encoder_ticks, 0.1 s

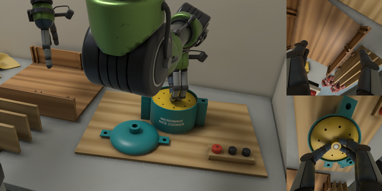R joints 27 0 88 23 -61 139, 471 -386 906, -9 1 -100, -99 -14 9, 17, tips 0 -15 145, 12 19 147, -12 19 147. L joints -21 42 40 18 -112 29, 600 -12 986, 8 -2 -100, -99 -11 -7, 126, tips 0 75 145, 12 -74 147, -12 -74 147. Torso joints 816. Base. Camera -244 -228 1340, 85 -8 -52, -7 -100 3
2359,2051,3051,2310,1353,3629,17,0,-15,145,12,19,147,-12,19,147,1809,2523,2500,2255,770,2379,126,0,75,145,12,-74,147,-12,-74,147,816,0,0,2048

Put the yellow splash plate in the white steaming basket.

2354,2040,3087,2302,1331,3645,23,0,-19,144,12,22,146,-12,22,146,1809,2522,2503,2255,769,2379,126,0,75,145,12,-74,147,-12,-74,147,816,0,0,2048
